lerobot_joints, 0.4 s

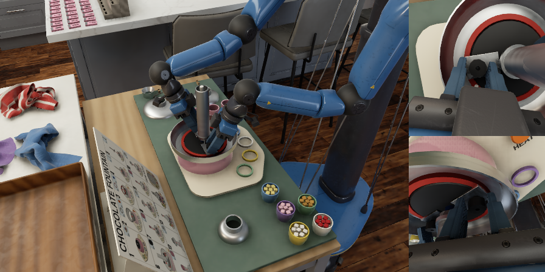R joints -10 43 42 18 -106 -139, 566 -60 117, -41 22 -89, -48 -88 0, 33. L joints -18 7 98 1 -78 -1, 557 61 116, 43 -15 -89, -32 -95 1, 33. Torso joints 687. Base. Camera 845 814 835, -25 -72 -64, -93 36 -3
{"right_j1.pos": -10.5, "right_j2.pos": 42.7, "right_j3.pos": 42.3, "right_j4.pos": 17.6, "right_j5.pos": -106.3, "right_j6.pos": -138.9, "right_grip.pos": 35, "left_j1.pos": -17.6, "left_j2.pos": 7.3, "left_j3.pos": 98.1, "left_j4.pos": 0.8, "left_j5.pos": -78.0, "left_j6.pos": -1.1, "left_grip.pos": 35, "t1.pos": 687.1, "forward.pos": 0.0, "left.pos": 0.0, "turn_left.pos": 0.0}

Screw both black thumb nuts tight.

{"right_j1.pos": -10.7, "right_j2.pos": 42.6, "right_j3.pos": 42.5, "right_j4.pos": 17.2, "right_j5.pos": -106.4, "right_j6.pos": -140.1, "right_grip.pos": 0, "left_j1.pos": -18.0, "left_j2.pos": 7.4, "left_j3.pos": 97.9, "left_j4.pos": -0.1, "left_j5.pos": -77.9, "left_j6.pos": 0.6, "left_grip.pos": 0, "t1.pos": 687.1, "forward.pos": 0.0, "left.pos": 0.0, "turn_left.pos": 0.0}
